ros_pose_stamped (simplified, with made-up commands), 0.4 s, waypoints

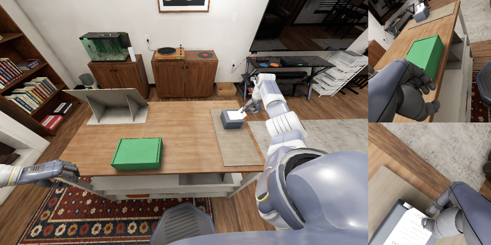R 526 -555 931, 14 53 -84, -20 -81 -54, 0, tips 15 39 124, 18 50 125, 6 43 64, -9 41 57, -21 40 52. L 343 375 973, -12 -18 -98, -32 94 -13, 19, tips 15 -30 125, 21 -63 125, 4 -63 125, -12 -64 122, -28 -66 109. Base. Head -16 50. Camera 80 -22 1496, 63 -18 -76, -28 -96 0
right_pose: {position: {x: 0.5265, y: -0.5547, z: 0.9313}, orientation: {x: -0.952, y: 0.118, z: -0.039, w: 0.281}}
right_gripper: {position: 0.0000}
right_thumb: {thumb_x: 0.0154, thumb_y: 0.0394, thumb_z: 0.1243}
right_index: {index_x: 0.0176, index_y: 0.0502, index_z: 0.1253}
right_middle: {middle_x: 0.0061, middle_y: 0.0435, middle_z: 0.0644}
right_ring: {ring_x: -0.0094, ring_y: 0.0410, ring_z: 0.0575}
right_little: {little_x: -0.0212, little_y: 0.0401, little_z: 0.0519}
left_pose: {position: {x: 0.3432, y: 0.3750, z: 0.9729}, orientation: {x: 0.159, y: -0.981, z: 0.081, w: 0.074}}
left_gripper: {position: 0.0186}
left_thumb: {thumb_x: 0.0154, thumb_y: -0.0298, thumb_z: 0.1246}
left_index: {index_x: 0.0213, index_y: -0.0635, index_z: 0.1255}
left_middle: {middle_x: 0.0041, middle_y: -0.0634, middle_z: 0.1251}
left_ring: {ring_x: -0.0122, ring_y: -0.0640, ring_z: 0.1217}
left_little: {little_x: -0.0281, little_y: -0.0661, little_z: 0.1092}
base: {forward: 0.0000, left: 0.0000, turn_left: 0.000}
head: {pan: -0.286, tilt: 0.872}

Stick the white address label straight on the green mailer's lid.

right_pose: {position: {x: 0.5288, y: -0.5444, z: 0.9502}, orientation: {x: -0.951, y: 0.117, z: -0.039, w: 0.282}}
right_thumb: {thumb_x: 0.0162, thumb_y: 0.0509, thumb_z: 0.1203}
right_index: {index_x: 0.0185, index_y: 0.0403, index_z: 0.1215}
right_middle: {middle_x: 0.0061, middle_y: 0.0439, middle_z: 0.0638}
right_ring: {ring_x: -0.0104, ring_y: 0.0414, ring_z: 0.0561}
right_little: {little_x: -0.0212, little_y: 0.0411, little_z: 0.0508}
left_pose: {position: {x: 0.3431, y: 0.3752, z: 0.9728}, orientation: {x: 0.159, y: -0.981, z: 0.081, w: 0.074}}
left_gripper: {position: 0.0183}
left_index: {index_x: 0.0212, index_y: -0.0635, index_z: 0.1255}
left_middle: {middle_x: 0.0042, middle_y: -0.0630, middle_z: 0.1250}
left_ring: {ring_x: -0.0122, ring_y: -0.0641, ring_z: 0.1217}
left_little: {little_x: -0.0280, little_y: -0.0662, little_z: 0.1092}
base: {forward: 0.0000, left: 0.0002, turn_left: 0.000}
head: {pan: -0.284, tilt: 0.873}
